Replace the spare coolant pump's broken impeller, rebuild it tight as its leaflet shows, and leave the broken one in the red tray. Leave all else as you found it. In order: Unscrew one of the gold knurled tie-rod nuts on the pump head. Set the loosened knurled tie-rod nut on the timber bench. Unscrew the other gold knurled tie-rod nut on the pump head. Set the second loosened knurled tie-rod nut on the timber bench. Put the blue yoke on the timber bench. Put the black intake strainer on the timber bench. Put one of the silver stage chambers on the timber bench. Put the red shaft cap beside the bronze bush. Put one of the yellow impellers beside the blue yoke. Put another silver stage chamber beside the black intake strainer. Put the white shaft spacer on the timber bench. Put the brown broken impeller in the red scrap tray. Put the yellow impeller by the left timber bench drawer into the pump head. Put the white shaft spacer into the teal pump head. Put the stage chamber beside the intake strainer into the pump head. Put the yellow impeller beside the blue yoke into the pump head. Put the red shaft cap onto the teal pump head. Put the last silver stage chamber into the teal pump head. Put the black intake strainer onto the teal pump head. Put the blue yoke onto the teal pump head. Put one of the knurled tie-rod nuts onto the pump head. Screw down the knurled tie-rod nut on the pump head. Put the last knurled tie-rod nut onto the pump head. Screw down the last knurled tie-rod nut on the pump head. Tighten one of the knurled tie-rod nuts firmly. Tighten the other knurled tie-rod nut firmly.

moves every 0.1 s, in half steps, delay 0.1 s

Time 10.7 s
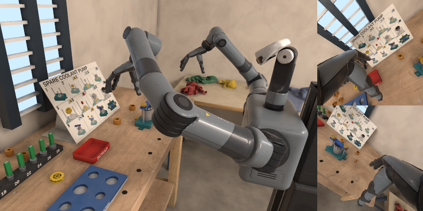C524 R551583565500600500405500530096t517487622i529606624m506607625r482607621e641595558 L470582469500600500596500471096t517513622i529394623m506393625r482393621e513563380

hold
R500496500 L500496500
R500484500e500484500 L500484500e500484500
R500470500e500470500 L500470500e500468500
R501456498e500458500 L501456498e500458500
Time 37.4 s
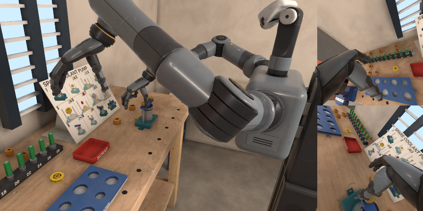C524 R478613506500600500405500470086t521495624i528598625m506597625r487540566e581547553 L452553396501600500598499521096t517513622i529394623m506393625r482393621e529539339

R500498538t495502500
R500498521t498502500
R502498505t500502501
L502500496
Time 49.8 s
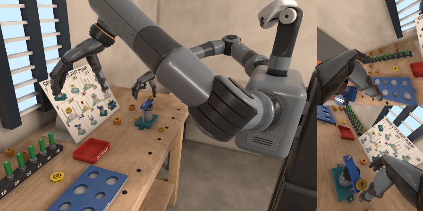C524 R487613536500600500405500470085t516496623i528597625m506597625r487540566e596546559 L452553396501600500598499521096t517513622i529394623m506393625r482393621e529539339

R482502495
R464502490e464500487
R458502485
R463500476t501502501
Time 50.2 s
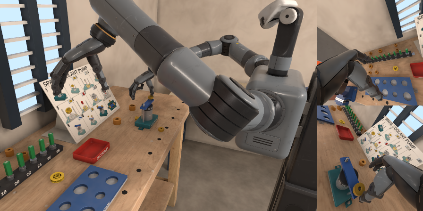C524 R483614536500600500405500470087t516494623i528597625m506597625r487540566e592546558 L452553396501600500598499521096t517513622i529394623m506393625r482393621e529539339

R476500464t503505502
R494500456500500500500t506506502
R516500457t508504501
R534500466t512501501 L503498495
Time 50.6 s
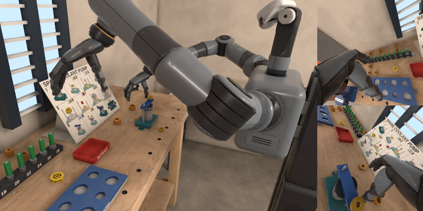C524 R478614531500600500405500469083t509497623i528597625m506597625r487540566e587546556 L451553397501600500598499521096t517513622i529394623m506393625r482393621e529539339

R542500493t508496500
R541498517t504494499 L504496505
R525500534t498496499e528492508
R506502540t495496499
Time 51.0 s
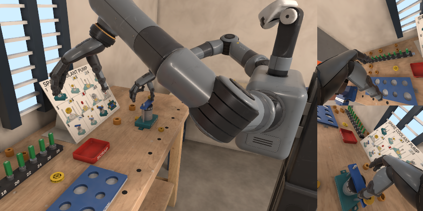C524 R485613527500600500405500469081t523499624i528597625m506597625r487540566e592545558 L452553396501600500598499521096t517513622i529394623m506393625r482393621e529539339

R483500536t493497499
R467500528t491501500 L496502498
R458498507t492505501
R457498486t495508502
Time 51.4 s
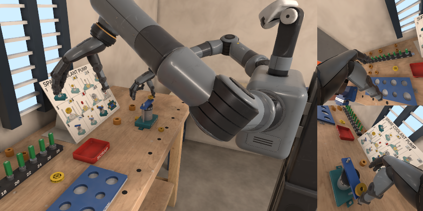C524 R483614535500600500405500470091t516489622i528597625m506597625r487540566e592546558 L452553397500600500598500520096t517513622i529394623m506393625r482393621e529539339

R471500464t500509502 L497502496
R491500454t503509502
R515498458t506505501
R535500469t509502501
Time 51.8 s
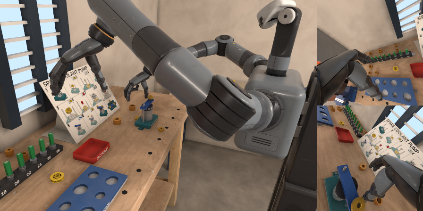C524 R478613529500600500405500469080t509501624i528597625m506597625r487540566e587546556 L451553396501600500598499521096t517513622i529394623m506393625r482393621e529539339

R540498494t507497500e531488510
R539500516t505493500e536488510 L503498504
R525502534t502491499
R507502542t498491499
